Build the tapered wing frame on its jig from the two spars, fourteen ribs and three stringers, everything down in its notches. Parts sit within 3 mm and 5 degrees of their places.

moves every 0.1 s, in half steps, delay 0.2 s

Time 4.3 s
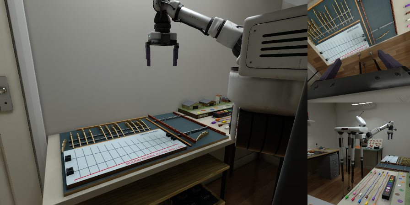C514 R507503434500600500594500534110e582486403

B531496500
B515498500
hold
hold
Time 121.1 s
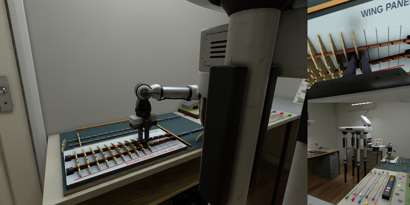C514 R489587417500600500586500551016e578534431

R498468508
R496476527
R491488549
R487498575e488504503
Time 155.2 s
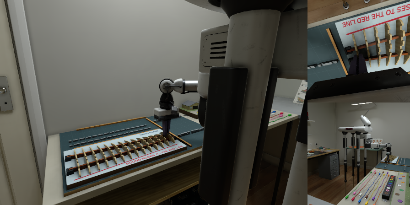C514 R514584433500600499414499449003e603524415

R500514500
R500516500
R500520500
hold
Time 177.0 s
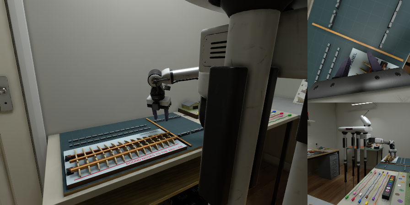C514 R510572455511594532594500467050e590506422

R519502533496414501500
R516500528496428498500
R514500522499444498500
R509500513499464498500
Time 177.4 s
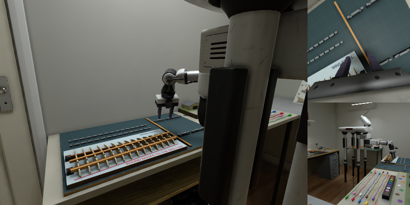C514 R514572462490595529595501530050e604512413

R506502506499482498500
R501500502500492500500
R500500500500498500500
hold
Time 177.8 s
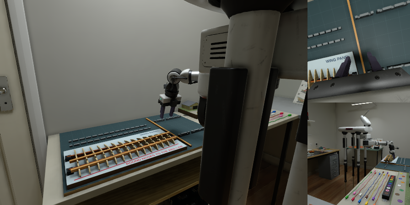C514 R516572464485595526586500551050e607514411

hold
R498508504504500502470
R494518509511500505500
R491530515517500511500
R490538521522500515500
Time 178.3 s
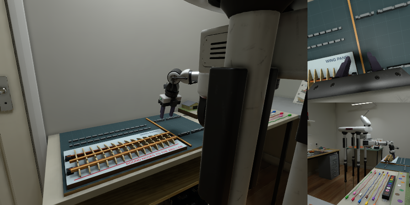C514 R516572465484595527586500552050e607515410

R490548518523500513500
R491552515519500511500
R494552509513500508500e510550493
R498546504
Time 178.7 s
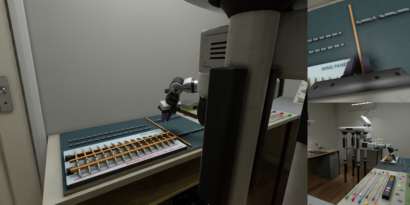C514 R514580468476589540586500551020e611523408

R500534500
R500522500
R500512500
hold
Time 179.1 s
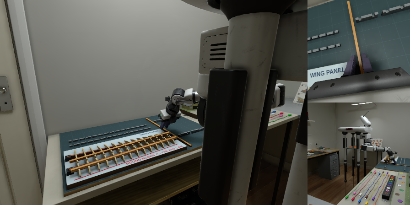C514 R513590470473585545586500551020e612531407

hold
R500498500500500500480
hold
hold
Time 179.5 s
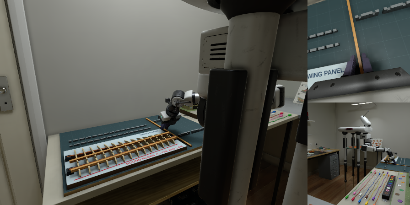C514 R513591470473585545586500551020e612532407

hold
hold
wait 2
R500492500
R500480500
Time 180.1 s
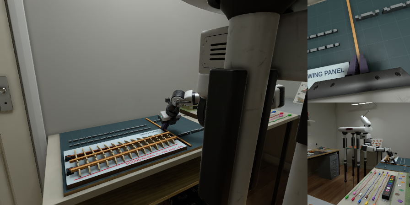C514 R513591470473585545586500551007e612532407

R500464500
R500454500500502500500
R499452496500510500500
R496456491500522500500e492482510
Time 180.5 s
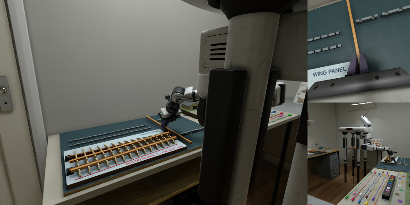C514 R513586470473585545586500551007e612529407

R493470483500542500500
R491486475500560500500
R487498466500576500500
R486498461500586500500
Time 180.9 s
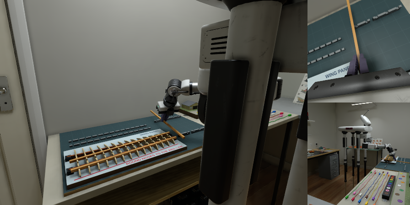C514 R512578467484585550595501530007e609524410

R488498456500592500500
R488500453500592500500e392468561
R487502451499592498500e386426549
R486500449499592498500e387400531
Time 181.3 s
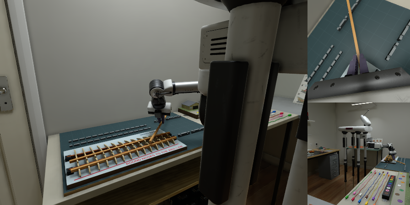C514 R509578458516585550595501468007e593523423

R483498449500594500500e394404517
R482498447501594502500e412446512
R481498445501592502500e437490513
R480502444500592500500e449488507
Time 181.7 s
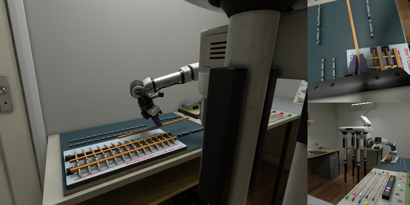C514 R506578447545585528553500415007e569505431

R478502445500592500500e462488504
R474500445501592502500e481500503
R473500444501592502500
R471500445500592500500
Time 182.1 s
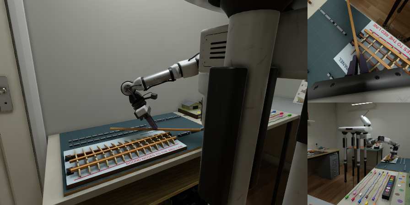C514 R501578435553585494488501401007e558501432

R468500447498592501500
R466502448498592501500e538518499
R466500448500592500500e547514495
R465500451500592500500
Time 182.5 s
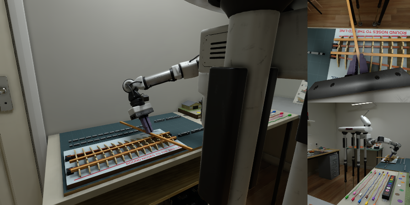C514 R494578423537585462428500431007e559503433

R464500452501592502500
R463500455501592502500
R463500458500592500500
R464500459500592500500e561490472
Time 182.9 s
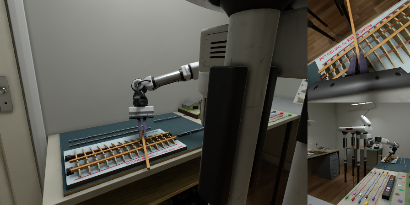C514 R487578413505585448400501492007e569504431

R466500463500590500500e561496472
R468500466501586502500e552492473
R474500472501572502500e536490479
R480502477498556501500e523496487
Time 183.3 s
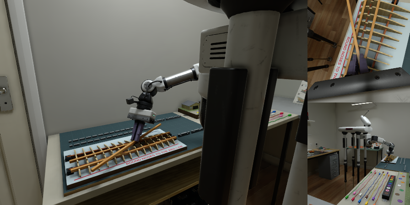C514 R479578405471585456417501556007e581501425

R486502485498536501500e513502494
R493502493500518500500e506506498
R499502498500506500500
hold
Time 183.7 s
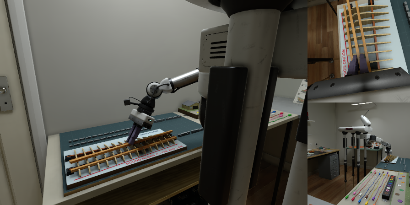C514 R475578400457585470443500582007e586499422

hold
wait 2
R497500499
R497502499498500501500
R500508500
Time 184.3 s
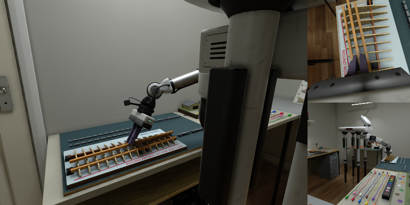C514 R475578400457585470444501583007e587500422

R500512500
R500512500
R500510500
R500510500502500499500
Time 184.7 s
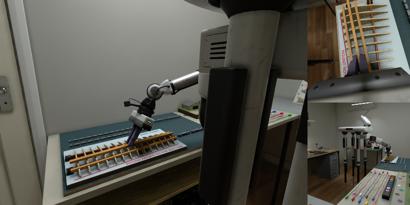C514 R475580400456585469444501583007e587501422

R500512500
R500512500
R500514500
R500516500
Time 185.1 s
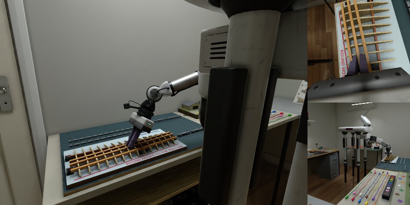C514 R475582400457585470444500583007e586501423

hold
hold
R500508500
R500504500501500497510
R500504500501500497506
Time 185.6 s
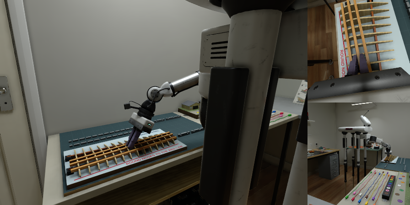C514 R475582400456585470444500583007e586502423

hold
hold
R500498500
R502492499
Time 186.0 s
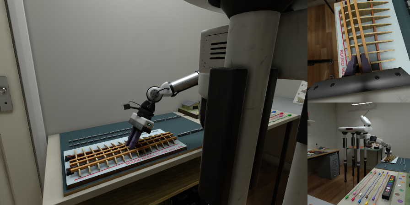C514 R475582400457585470444501583017e585501423

R502484499
R500472500500494500500
R502460499502484499500
R503448498502464496500
